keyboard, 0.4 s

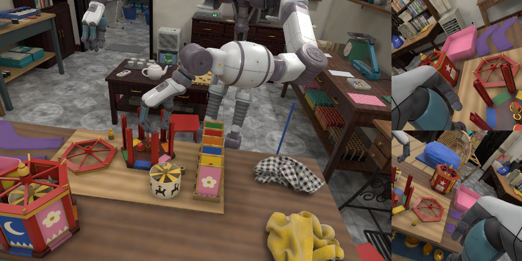R -394 350 1153, 0 100 0, -27 0 -96, 26, tips 22 35 153, 30 82 155, 6 81 154. L -89 475 747, 1 100 1, 90 -1 44, 22, tips 21 -37 153, 30 -80 155, 6 -79 155. Camera 694, 5 54 84, 100 -8 0

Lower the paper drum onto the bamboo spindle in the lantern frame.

R> x1 L> d24 f45 s54 j1
